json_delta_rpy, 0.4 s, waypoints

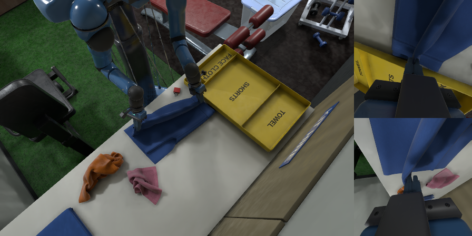R 283 -312 91, 26 -41 -87, 95 27 16, 3. L 403 72 64, 37 -1 -93, -93 0 -37, 5. Base. Camera 781 -435 1206, -32 26 -91, 70 71 -4

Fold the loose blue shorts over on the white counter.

{"right": {"position": {"x": 42.4, "y": 0.2, "z": 30.0}, "rotation": {"roll": 1.5, "pitch": -5.6, "yaw": -1.9}, "grip": 0.00}, "left": {"position": {"x": 17.7, "y": 3.6, "z": 15.0}, "rotation": {"roll": 0.3, "pitch": -0.1, "yaw": 0.1}, "grip": 0.00}, "base": {"forward": 0.1, "left": 0.1, "turn_left": 0.0}}
